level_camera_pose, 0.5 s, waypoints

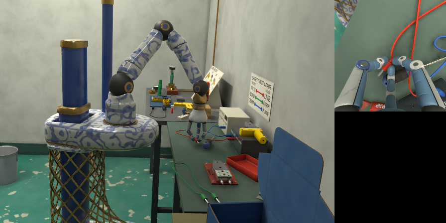R 170 542 1616, -1 100 1, 96 1 26, 12, tips 0 -14 146, 11 7 145, -11 9 145. Base. Camera 573, 1 25 97, 100 -5 0
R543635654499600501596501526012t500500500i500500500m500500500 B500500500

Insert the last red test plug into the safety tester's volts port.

R545609665499600501585501553000t500512494i489492493m511491493
